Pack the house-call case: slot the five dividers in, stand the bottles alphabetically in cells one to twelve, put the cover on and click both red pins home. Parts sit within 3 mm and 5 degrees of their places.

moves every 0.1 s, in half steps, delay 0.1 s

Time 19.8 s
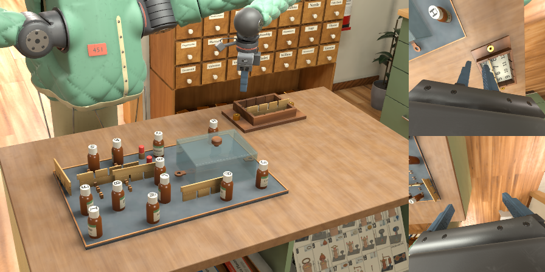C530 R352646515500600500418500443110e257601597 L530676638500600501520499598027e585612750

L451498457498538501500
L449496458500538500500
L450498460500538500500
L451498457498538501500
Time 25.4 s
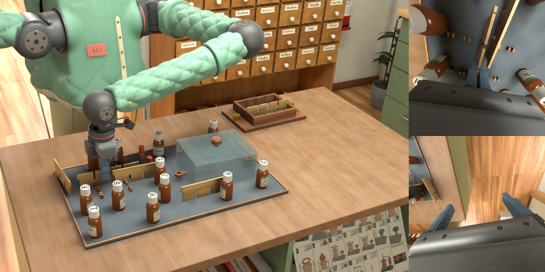C530 R352646515500600500418500443110e257600598 L435708554500600501545501411004e530631634

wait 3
L501496502
hold
hold
L501484502
L501470502
L501456502
L503446505
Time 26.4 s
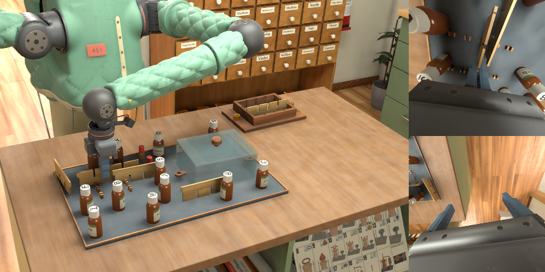C530 R352646514500600500418500443110e257600598 L435705554500600501545501411004e530629635

L510444513e500476504
L519442522e510474513
L530440530e521474521
L537442540e529476528
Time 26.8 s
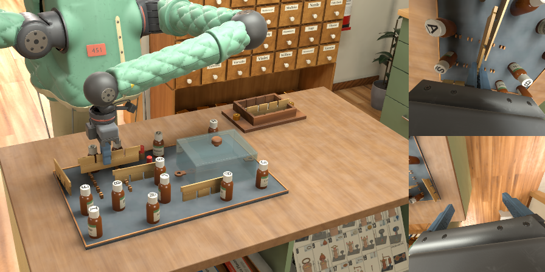C530 R352646514500600500418500443110e257600598 L437694555500600500545500411004e533623638

L545444547e538476537
L553450555
L565464567501500497500
L573482578e562498561
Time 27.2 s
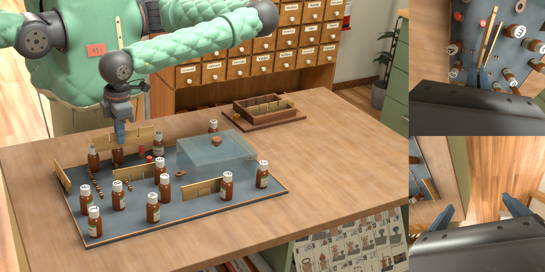C530 R352646515500600500418500443110e257600598 L448682567500600500545500411004e546616651

L575494579e563500567
L578498580e563504572
L579498582502498499500e563508576
L579498582e560508580
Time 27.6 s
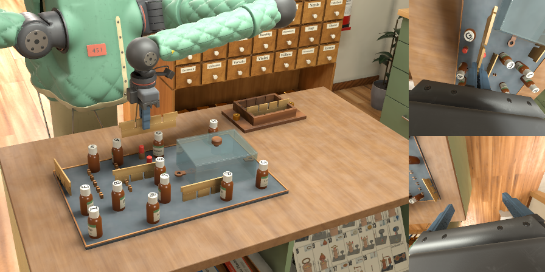C530 R352646515500600500418500443110e257600598 L465681583501600500545500411004e561616669

L579498582e555508582
L579496582502500499500e553508588
L579496582
L579498582
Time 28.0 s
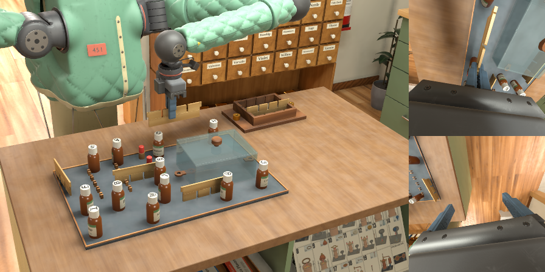C530 R352646515500600500418500443110e257601598 L482681601501600500546500411004e574617690

L579498582501498497500e541512596
L579498582e537510600
L576498581e534516604
L576498581502500499500e529522603
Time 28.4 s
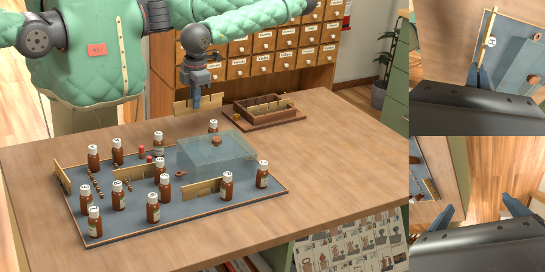C530 R352646515500600500418500443110e257601598 L497681616502600501547499412004e581618708

L579498582e525522608
L580500579e519524610
L578502580e513526611
L578502580501500497500e509528611
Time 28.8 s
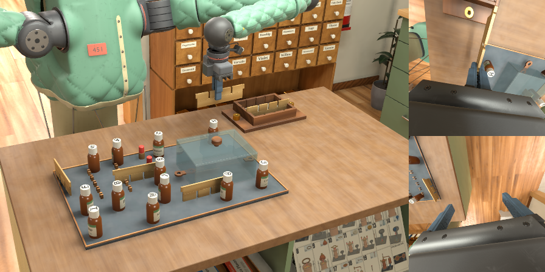C530 R352646515500600500418500443110e257601597 L516682635503600501547500412004e588624741

L576504581e502532607
L579510582502498499500e498536612
L575518577502498499500e493534605
L570524573e488536596
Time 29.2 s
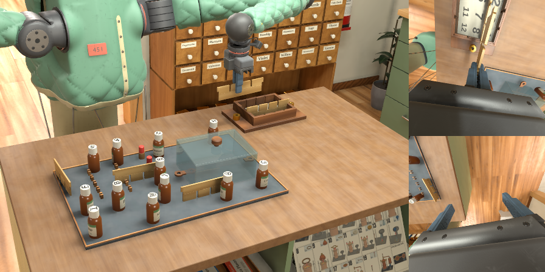C530 R352646515500600500418500443110e257601597 L533684652503600502547500412004e587632767

L561526562e488536581
L548528550e488528563
L540526543501500497500
L536522538
